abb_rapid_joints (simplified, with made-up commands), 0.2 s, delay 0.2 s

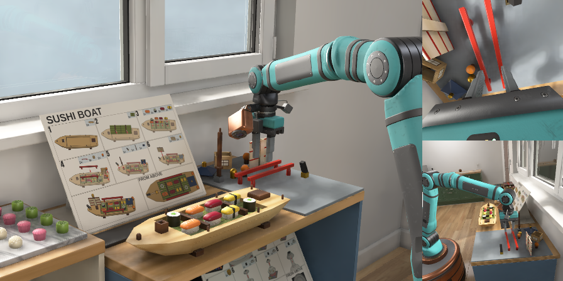R joints 14 20 86 0 74 -112, 823 -196 87, 0 0 -100, -99 -12 0, 38. Camera -448 1062 596, 74 -62 -25, -64 -77 2
MoveAbsJ [14.5,19.8,86.4,0.2,73.6,-111.7], v10, fine, tool0;
g_MoveTo 37.7;

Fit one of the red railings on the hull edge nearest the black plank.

MoveAbsJ [15.9,23.8,82.5,0.0,73.2,-113.1], v80, fine, tool0;
